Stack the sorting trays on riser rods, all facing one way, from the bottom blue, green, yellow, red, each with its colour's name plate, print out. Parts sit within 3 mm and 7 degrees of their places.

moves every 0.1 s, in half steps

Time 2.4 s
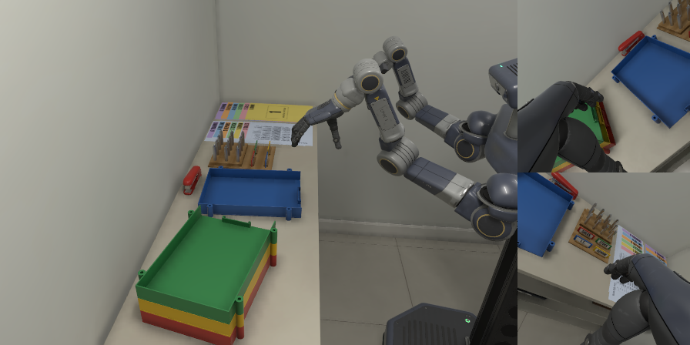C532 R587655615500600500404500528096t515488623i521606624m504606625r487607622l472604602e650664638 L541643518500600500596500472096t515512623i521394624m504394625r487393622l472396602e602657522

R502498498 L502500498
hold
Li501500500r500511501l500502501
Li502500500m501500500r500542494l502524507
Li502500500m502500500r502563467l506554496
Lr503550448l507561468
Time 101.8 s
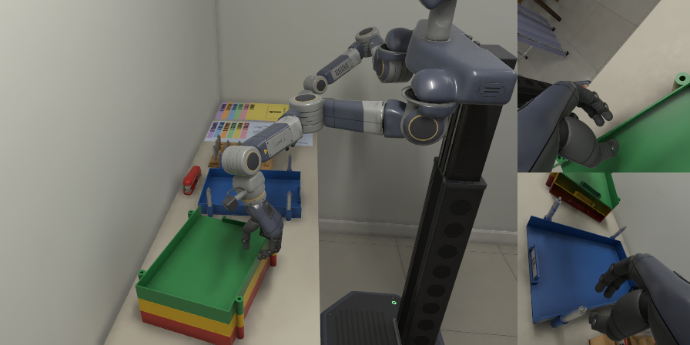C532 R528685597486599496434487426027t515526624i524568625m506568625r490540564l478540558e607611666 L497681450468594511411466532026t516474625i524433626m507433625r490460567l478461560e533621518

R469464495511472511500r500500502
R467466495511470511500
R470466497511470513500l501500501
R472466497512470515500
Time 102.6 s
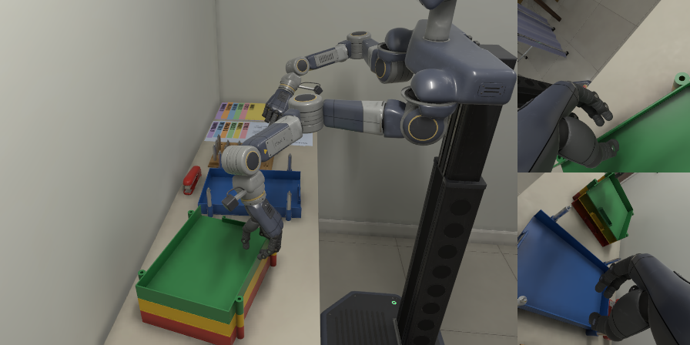C532 R513669596467594501475493403027t515526624i524568625m506568625r490540566l479539560e598614664 L497681450468594511411466532026t516474625i524433626m507433625r490460567l478461560e533621518

R474470499506474515500
R480476498503480512500
R486482500503486508500
R494490499503492506500
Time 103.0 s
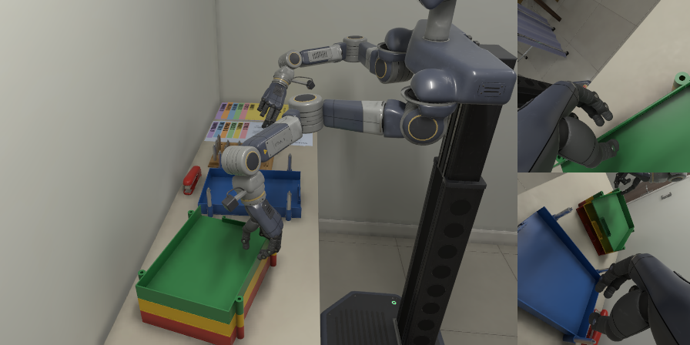C532 R508664596458591498492494401027t515526624i524568625m506568625r490540566l479539560e594617663 L497681450468594511411466532026t516474625i524433626m507433625r490460567l478461560e533621518

hold
hold
hold
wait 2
R502502500
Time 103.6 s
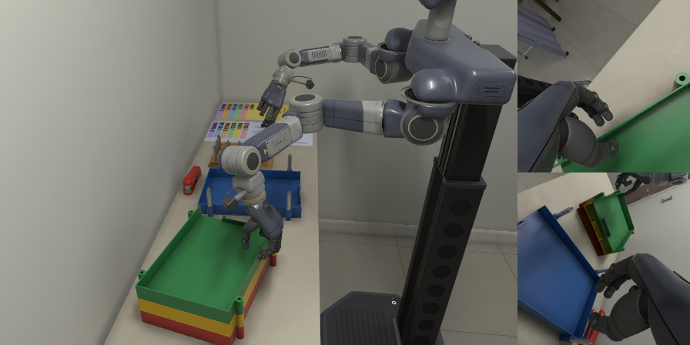C532 R507664596457590498493495400027t515526624i524568625m506568625r490540566l479539560e594617663 L497681450468594511411466532026t516474625i524433626m507433625r490460567l478461560e533621518

hold
hold
hold
L504518498
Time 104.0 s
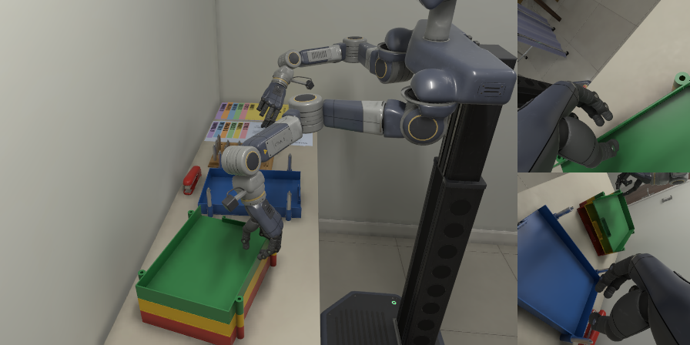C532 R507664596457590498493495400027t515526624i524568625m506568625r490540566l479539560e594618663 L497682450468594511412466532026t516474625i524433626m507433625r490460567l478461560e533621518

L504538498t499495500i500506500m499504500
L502550498t499494500m499505500
R502498498 L502552498t500494500i500507500m500505500
L502546500t500495500i500507500m500505500
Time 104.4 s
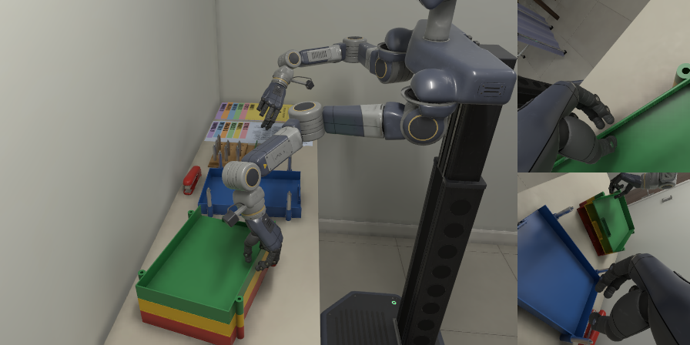C532 R507664596457590498493495400027t515526624i524568625m506568625r490540566l479539560e594618663 L497693450468594512411466532014t515468625i524440626m506438625r490460567l478461560e534627517

L504536500t500495500i500507500m500505500
L504520498t500495500i500507499m500505500
Lt500495500i500507499m500505500
L502500500t500495500i500502500m500505500
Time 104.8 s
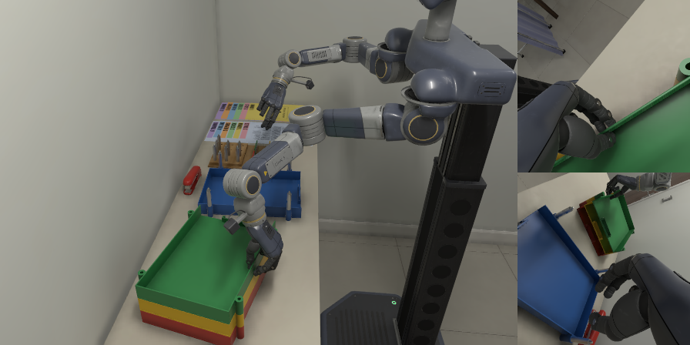C532 R507664596457590498493495400027t515526624i524568625m506568625r490540566l479539560e594618663 L498696450468594511411466532003t515463625i524446626m506445625r490460567l478461560e534630517

Lt500499500m500505500
Lt501491497i498506498m500503498r500500499l500500499
Lt502476489i497513494m499509494r500500497l501500497
Lt505463481i495520491m499515490
L502496498t505462478i494522489m498517489r500500497l501499497
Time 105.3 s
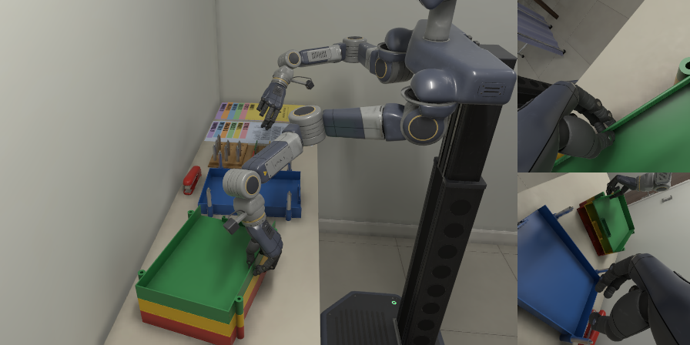C532 R507664596457590498493495400027t515526624i524568625m506568625r490540566l479539560e594618663 L498696450468594511411466532000t515460624i524447626m505447624r490460564l479461558e534630517

L502484498t505463479m500517490r500500497l501500497e496488498
L502470498r500500497l500500498e496480502
L502458500r500500497l500500498e496476504
L502452500e496474504
